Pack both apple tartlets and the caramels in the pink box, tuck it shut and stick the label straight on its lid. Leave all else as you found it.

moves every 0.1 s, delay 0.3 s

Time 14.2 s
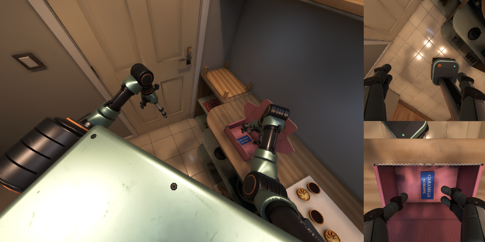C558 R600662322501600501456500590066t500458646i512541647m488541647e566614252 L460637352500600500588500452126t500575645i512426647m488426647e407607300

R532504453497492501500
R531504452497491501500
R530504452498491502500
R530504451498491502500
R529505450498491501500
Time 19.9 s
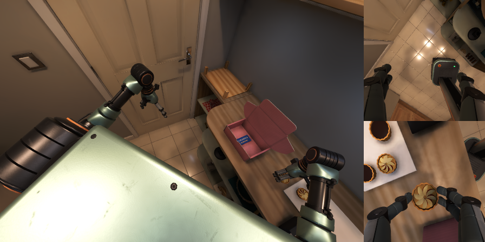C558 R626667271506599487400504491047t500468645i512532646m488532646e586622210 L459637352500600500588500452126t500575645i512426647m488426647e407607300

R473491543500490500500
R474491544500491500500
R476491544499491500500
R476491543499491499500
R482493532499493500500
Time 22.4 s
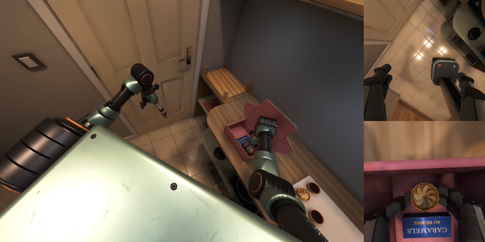C558 R607685313508598481408500461054t500464645i512535647m488534646e570612253 L459637352500600500588500452126t500575645i512426647m488426647e407607300

R494447490507504497500t500497500m500501500
R501453482507507498500m500499500
R511469468505510499500
R521488456503511499500
R527500450503511499500
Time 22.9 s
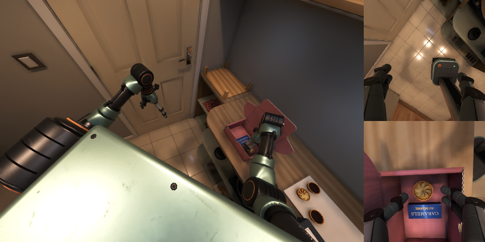C558 R605669312511599488407506463066t500458645i512541647m488543647e564618247 L460637352500600500588500452126t500575645i512426647m488426647e407607300

R528505450503511499500
R528506450503511500500
R529505450502511500500
R531505453502510500500
R535504455502510499500
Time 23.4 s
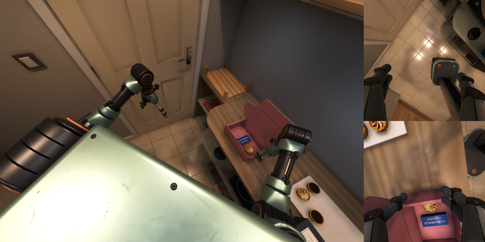C558 R614663292512599494402511482067t500457645i512541647m488542647e570625227 L460637352500600500588500452126t500575645i512426647m488426647e407607300

R540502461503510499500
R543501464503510500500
R545501464503510500500
R543501463503510500500
R542501462503510500500
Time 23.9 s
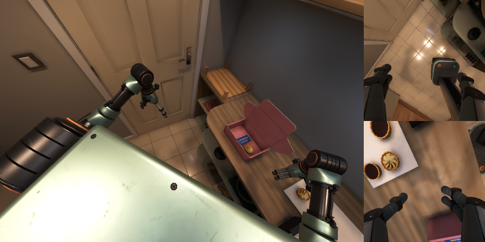C558 R631665269512599496401512500067t500457645i512541647m488542647e590620201 L460637352500600500588500452126t500575645i512426647m488426647e407607300

R542501462502510501500
R542502462502510501500
R542502462502510501500
R542502461502510503500
R541501462502509505500
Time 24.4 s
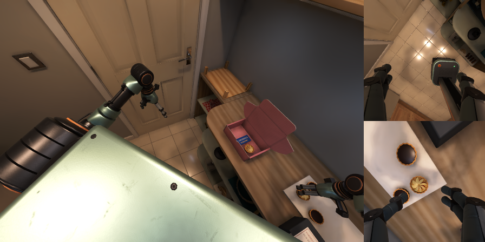C558 R653666251511599498402511519067t500457645i512541647m488542647e608603182 L459637352500600500588500452126t500575645i512426647m488426647e407607300

R542501461501509507500
R534501468501508506500
R517501483
R504500494500501501500
R498499499499500500500
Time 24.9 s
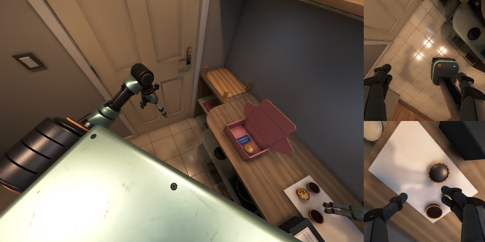C558 R675667231503600500406503535067t500457645i512541647m488542647e616590179 L459637352500600500588500452126t500575645i512426647m488426647e407607300

hold
hold
B501503500
B504514501
R499498500 B508530502
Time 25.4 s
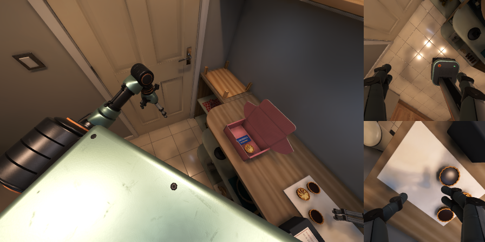C558 R679668227500600500408500539067t500457645i512541647m488542647e617590181 L459637352500600500588500452126t500575645i512426647m488426647e407607300

B512544503
B515552503
B516552503
B514546503
B509533503
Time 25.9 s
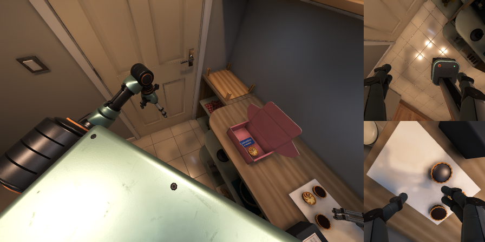C558 R678669229499600501408499539067t500457645i512541647m488542647e615591183 L458636354500600501588501452126t500575645i512426647m488426647e404607303

B504516501
hold
hold
hold
hold
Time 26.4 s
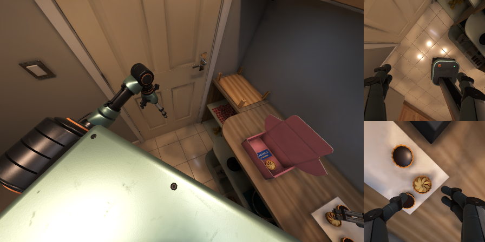C558 R680667226501600499408501539067t500457645i512541647m488542647e619590178 L460637351501600499588499452126t500575645i512426647m488426647e409607298

hold
hold
hold
hold
hold
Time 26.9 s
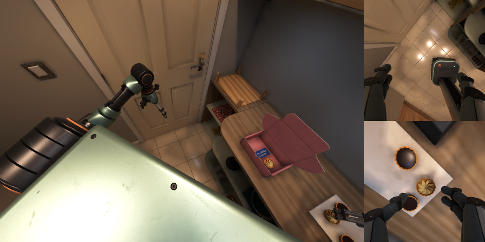C558 R679668227500600500408500539067t500457645i512541647m488542647e617590181 L459637353500600500588500452126t500575645i512426647m488426647e406607300

hold
R499510500
R498521501
R498527501
R499525500
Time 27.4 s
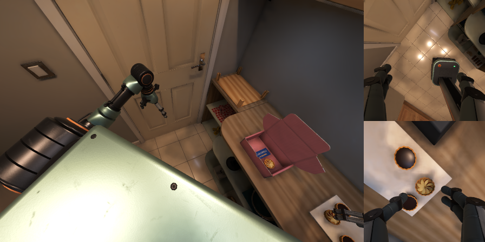C558 R679668227500600500408500539067t500457645i512541647m488542647e617590181 L459636352500600500588500452126t500575645i512426647m488426647e406607300

R499522499
R499519499t500504500i500496500m500496500
R499513499t500505500i500495500m500495500
R499505499t500505500i500495500m500495500
R499501499t500505500i500495500m500495500
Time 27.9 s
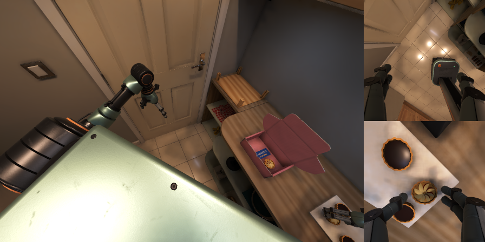C558 R679680227500600500408500539067t500457645i512541647m488542647e614598188 L459637352500600500588500452126t500575645i512426647m488426647e407607300

Rt500505500i500495500m500495500
Rt500505500i500495500m500495500
Rt500505500i500495500m500495500
Rt500505500i500495500m500495500
Rt500499500i500495500m500501500
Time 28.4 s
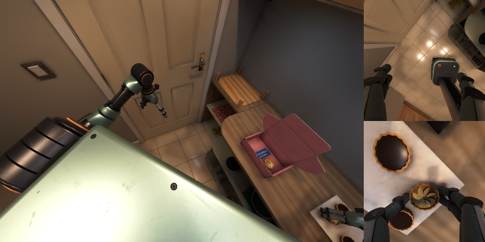C558 R679684227500600500408500539054t500464645i512536647m488536647e614600190 L459637352500600500588500452126t500575645i512426647m488426647e407607300

Rt500502500i500498500m500498500
Rt500505499i500497499m500496499
R497489502500499500500i500498499
R491472506500497500500t500506499i500497499
R480466514500495500500
R467478523500492500500i500497500
R459492530500490500500t500504499
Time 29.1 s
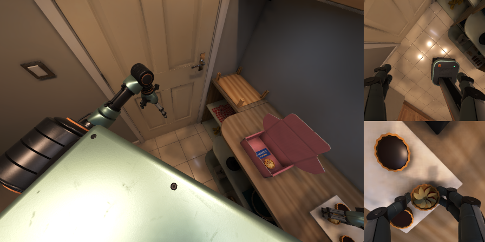C558 R678681228500600500408500538048t500467645i512532646m488533646e613599189 L459637352500600500588500452126t500575645i512426647m488426647e406607300

R457498534500490500500
R458497536501490500500
R460493536501490501500i500496499m500496499
R461488537500489501500
R464483537500489500500
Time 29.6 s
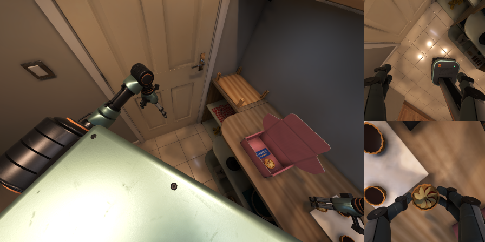C558 R661674242501600500403501524046t500469645i512532647m488532646e611599182 L460637352500600500588500452126t500575645i512426647m488426647e407607300

R467480538500490500500
R469480540500490500500
R471482542500489501500
R472486543500489501500
R473489545500490500500
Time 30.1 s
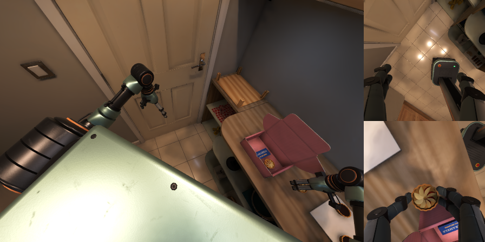C558 R643666261500600500400500506045t500469645i512531646m488531646e604609191 L459637352500600500588500452126t500575645i512426647m488426647e407607300

R474492546500490500500
R474493548500489500500
R475495548500489500500
R476496549501489500500
R477497548501489500500
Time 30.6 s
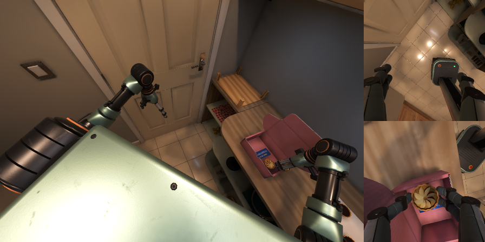C558 R629661284500600500401500487045t500469645i512531646m488531646e592619214 L459637352500600500588500452126t500575645i512426647m488426647e407607300

R478498548500490500500
R478500549500490500500
R483500538501492499500
R491499520501495499500
hold
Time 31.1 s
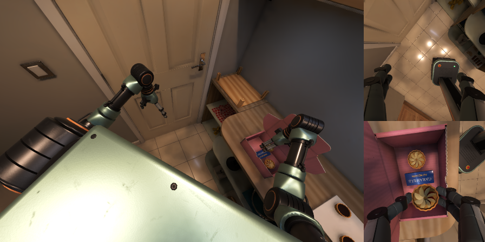C558 R618660309499600499405499468045t500469645i512531646m488531646e580617239 L459637352500600500588500452126t500575645i512426647m488426647e407607300

hold
hold
hold
hold
R500500500
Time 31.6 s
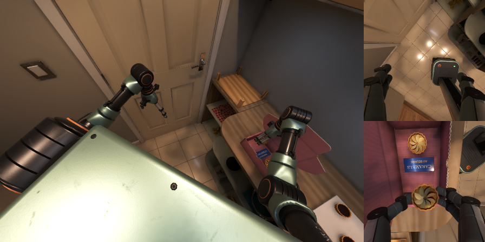C558 R614660317500600500407500462045t500469645i512531646m488531646e576614248 L459637352500600500588500452126t500575645i512426647m488426647e406607300

hold
hold
hold
R503520500500501500500
R506542502500502500500
R508554502
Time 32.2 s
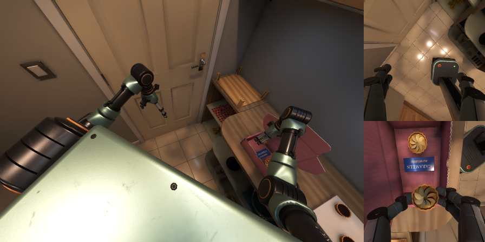C558 R614660317500600500407500462044t500469645i512531646m488531646e577614248 L459637352500600500588500452126t500575645i512426647m488426647e407607300

R509549503
R506538500
R502524499i500498500m500499501
R500512499t500501500i500499500m500499500
R499504499t500499500i500501500m500501500
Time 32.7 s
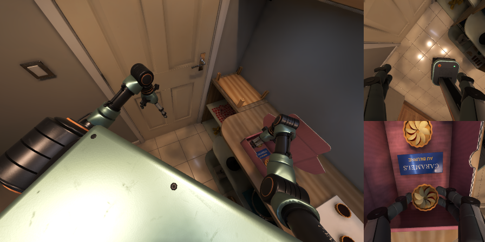C558 R617679319500600499407500464044t500469645i512530646m488531646e579612250 L459637352500600500588500452126t500575645i512426647m488426647e407607300

Rt500497500i500502500m500502499
Rt500496500i500504500m500504500
Rt500496500i500505500m500505500
Rt500493500i500509500m500506500
Ri500509500m500505500
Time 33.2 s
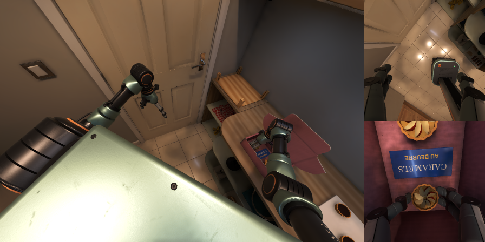C558 R618686319500600500407500464047t500468645i512531646m488532646e580610251 L459637352500600500588500452126t500575645i512426647m488426647e407607300

Ri500508500
Ri500506501m500502501
hold
R500499498
Ri500501500
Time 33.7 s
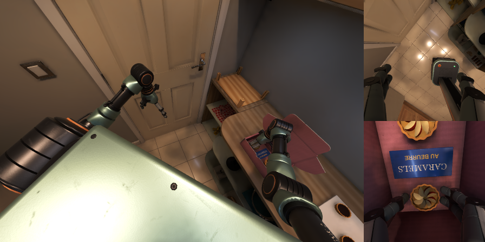C558 R618686319500600500407500464062t500460645i512540646m488538646e579610251 L459637352500600500588500452126t500575645i512426647m488426647e407607300

Ri500499500
hold
R498489498i500497500 L500499499500512500500t500492500i500509500m500509500
R496469497 L500499499500534500500t500488500i500512500m500512500
R494453497502501501500i500497500 L500499498500552500500t500489500i500511500m500511500
R493450496504502504500 L499498498501557500500t500491500i500511500m500511500
R492453495507503507500t500502500m500498500 L499498498501558500500t500493500i500511500m500511500
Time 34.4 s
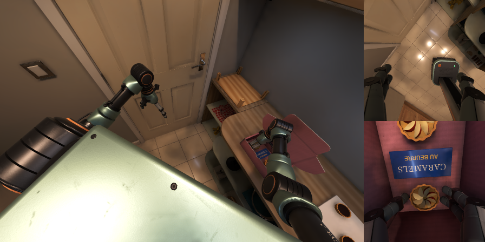C558 R617685319500600500407500464064t500460645i512542647m488540647e579611250 L459637352500600500585500448126t500573646i512428647m488428647e407607300

R491456495509504510500t500510499i500493499m500492499 L500499499500558500500t500494500i500511500m500511500
R487459494511505512500t500503500i500497500m500497500 L501499499500559500500t500494500i500511500m500511500
R482462494511506512500t500511499i500490499m500491499 L501499499500558500500t500494500i500511500m500511500
R478463494512506513500t500496501i500501500m500502500 L500499498501559500500t500493500i500511500m500511500
R476464495512505513500t500496501 L499499498501559500500t500492500i500510500m500510500
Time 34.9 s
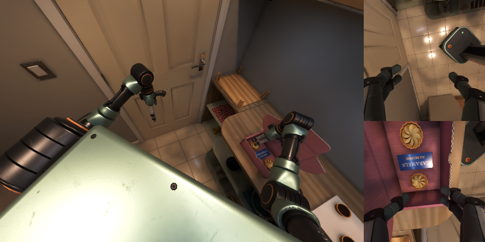C558 R613661318492599509405496468058t500462645i512539647m488537647e579615244 L459637352500600500505500400094t500558646i512447647m488447647e407607300

R476465495511505513500 L499499499500558500500t500491500i500505500m500505500
R476464495511505514500 L500499499500559500500t500491500i500503500m500503500
R476465495511505514500 L506497500502550498500t500491500
R476464495511505514500 L516494502505535495500t500500499i500504499m500504499
R481472495508504512500 L524491503506523492500t500489498i500512498m500512498
